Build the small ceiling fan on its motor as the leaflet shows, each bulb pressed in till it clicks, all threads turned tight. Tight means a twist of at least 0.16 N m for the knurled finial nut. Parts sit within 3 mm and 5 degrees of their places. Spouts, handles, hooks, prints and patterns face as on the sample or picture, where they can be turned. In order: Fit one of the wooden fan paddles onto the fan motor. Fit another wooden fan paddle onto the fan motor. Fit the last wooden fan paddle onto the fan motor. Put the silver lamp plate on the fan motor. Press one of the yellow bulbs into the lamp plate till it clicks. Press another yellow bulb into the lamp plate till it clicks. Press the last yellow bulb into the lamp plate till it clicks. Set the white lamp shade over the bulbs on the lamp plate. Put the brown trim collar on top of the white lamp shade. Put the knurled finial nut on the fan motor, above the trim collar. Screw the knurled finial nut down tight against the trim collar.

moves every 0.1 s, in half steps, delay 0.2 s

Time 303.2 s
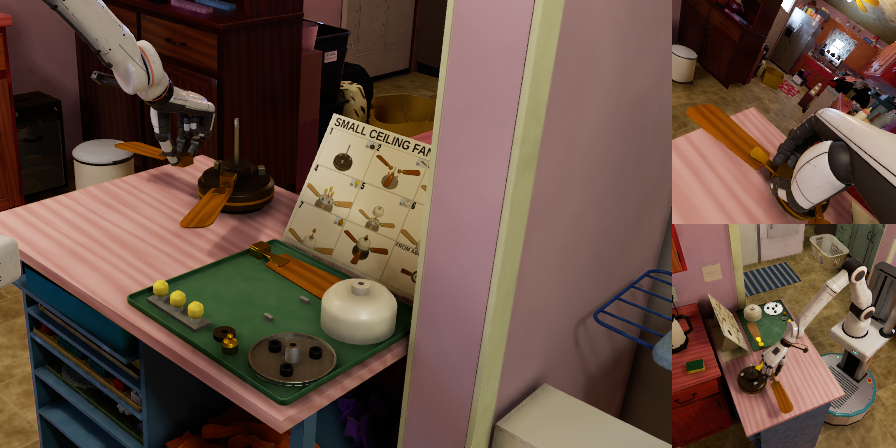C525 R425663671500599516545485588019t521547676i533583677m509591678r486561579l469560572e369532571

R480546480t500527491i499498499m500477489
R493530493t500529489i499496499m500476488
R498512498
hold
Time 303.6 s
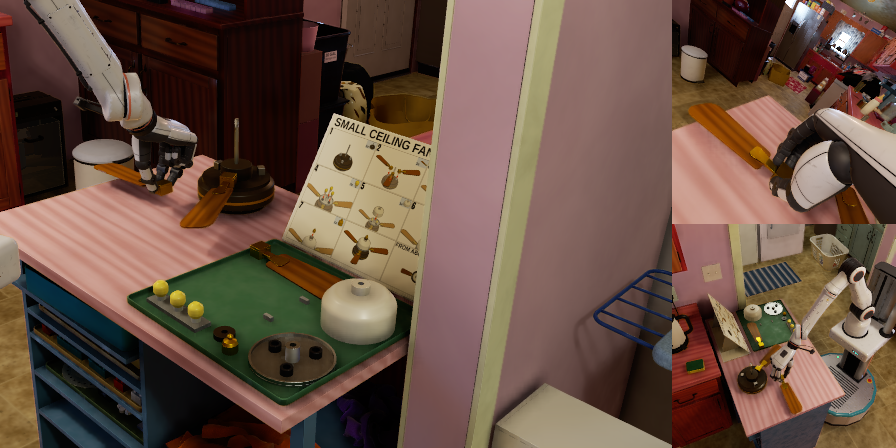C525 R419674665496599515545488589019t522547676i533584677m509591677r486561579l469560572e371534574

Ri499497499
hold
hold
Rt500528490i500498499m498477489
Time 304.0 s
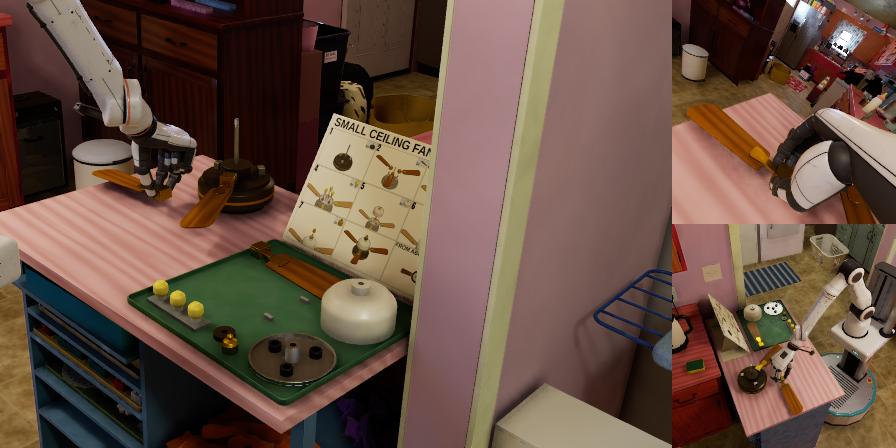C525 R419675665496599515545488589019t522547676i533583677m509591677r486561579l469560572e371534574

R500498498
hold
hold
R500512498t500529489i499497499m500476488
R500524498500498500500
